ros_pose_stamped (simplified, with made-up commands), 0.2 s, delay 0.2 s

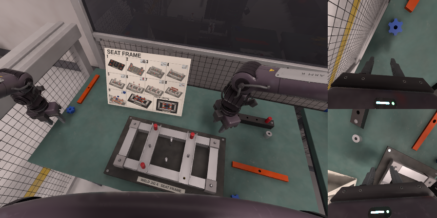R 466 -219 105, 0 0 -100, -95 -31 0, 42. L 486 537 46, 1 0 -100, 22 -97 0, 47. Base. Head 3 56. Camera 128 4 714, 56 2 -83, 4 -100 0
right_pose: {position: {x: 0.4659, y: -0.2191, z: 0.1053}, orientation: {x: 0.808, y: -0.589, z: -0.002, w: 0.000}}
right_gripper: {position: 0.0424}
left_pose: {position: {x: 0.4857, y: 0.5370, z: 0.0456}, orientation: {x: -0.994, y: -0.113, z: -0.004, w: 0.000}}
left_gripper: {position: 0.0475}
base: {forward: 0.0000, left: 0.0000, turn_left: 0.000}
head: {pan: 0.045, tilt: 0.971}

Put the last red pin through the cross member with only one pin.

right_pose: {position: {x: 0.4942, y: -0.3144, z: 0.0987}, orientation: {x: 0.808, y: -0.589, z: -0.001, w: 0.001}}
left_pose: {position: {x: 0.4857, y: 0.5375, z: 0.0452}, orientation: {x: -0.994, y: -0.113, z: -0.004, w: 0.000}}
base: {forward: 0.0001, left: -0.0001, turn_left: 0.001}
